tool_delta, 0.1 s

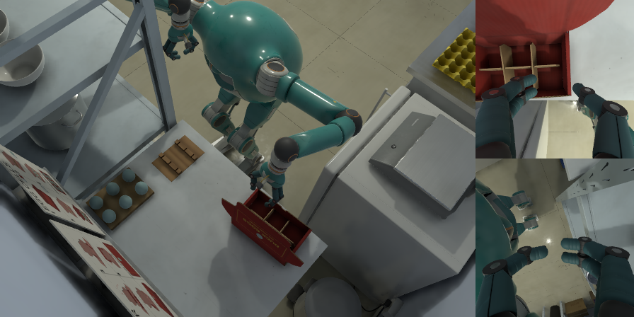R -167 1177 1018, -6 100 -5, -88 -8 -47, 18, tips 0 -18 130, 12 16 130, -12 17 130. L 124 1251 501, -22 95 -21, -70 0 72, 56, tips 0 37 146, 12 -36 147, -12 -36 147. Base. Camera 1376, 3 89 45, 100 -4 0

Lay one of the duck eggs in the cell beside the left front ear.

R500500500500500500501t500500500i500500500m500500500 L517567504492511508501t500500500i500499500m500500500 B500500500
